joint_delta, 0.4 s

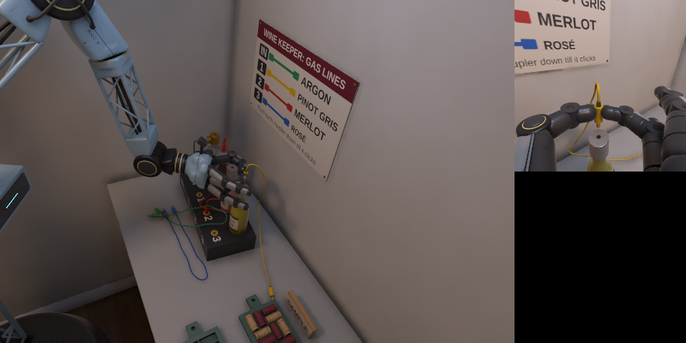R joints -46 46 -8 123 -134 74 -90, 742 306 314, 100 -7 -7, -8 -99 -7, 5, tips 0 -18 157, 30 95 176, 0 11 160, -30 95 176. Torso joints 602. Base. Camera 677 -432 942, 10 76 -64, 99 -3 12

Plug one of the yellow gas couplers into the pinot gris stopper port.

R498521503497503532503495t500512494m500480487 B500500500
